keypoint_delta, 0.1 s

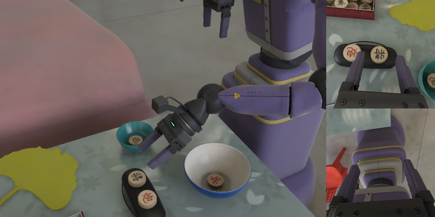R 128 328 779, 0 100 0, -42 0 91, 68. L -38 487 485, -75 58 -32, -39 0 92, 48. Camera 599, -1 60 80, 100 2 0

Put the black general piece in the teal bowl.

R500500500500500500500500500 L499506500501500500501500500
